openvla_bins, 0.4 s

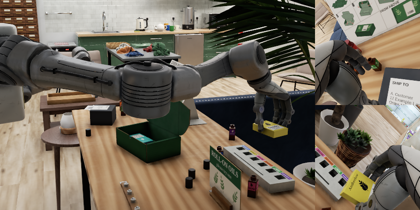R 326 57 1096, 2 97 26, 87 -14 48, 50, tips 13 16 134, 25 81 135, 6 81 135, -11 81 131. L -275 -55 1925, 0 97 25, -81 15 -57, 63, tips 12 -11 134, 25 -90 135, 7 -90 136, -11 -91 132. Base. Camera 571, -1 -97 -26

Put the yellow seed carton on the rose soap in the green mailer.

67 116 166 128 126 128 86 128 128 128 128 128 128 128 128 128 128 128 128 109 118 202 127 83 116 155 128 128 128 128 128 128 128 128 128 128 128 128 128 128 128
